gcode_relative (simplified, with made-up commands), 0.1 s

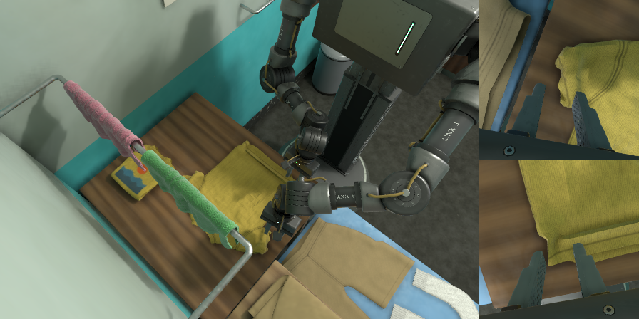R 390 18 816, 24 -1 -97, 1 -100 1, 32. L 599 98 836, 30 3 -95, 18 -98 2, 32. Base. Camera 854 218 1882, -32 -33 -89, -68 73 -2

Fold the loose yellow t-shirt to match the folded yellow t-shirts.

T1 G91 G1 X-1.0 Y2.2 Z-4.1 A-0.5 B0.5 C0.0 S32.0
T2 G91 G1 X1.1 Y-2.4 Z-5.9 A-0.4 B1.5 C-0.7 S32.1
